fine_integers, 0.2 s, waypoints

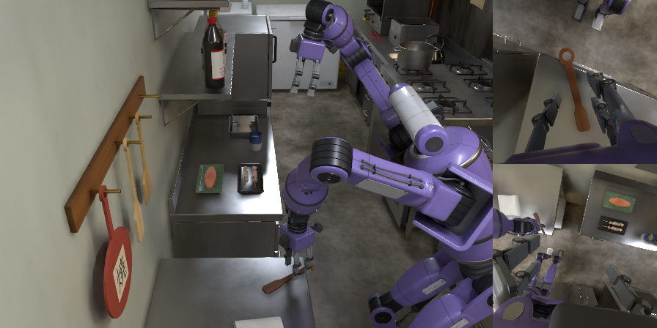R 466 -255 581, 20 1 -98, 0 -100 -1, 128. L 481 27 48, 0 0 -100, -56 83 0, 57. Camera 643 1163 1132, 0 -86 -51, -100 0 -1
46570,-25490,58063,-31193,-5,-3149,12795,48061,2696,4800,9146,-30040,-51,5730

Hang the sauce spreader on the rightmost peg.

46542,-25506,58083,-31193,-3,-3153,12796,48061,2597,4200,9143,-30043,-50,5730
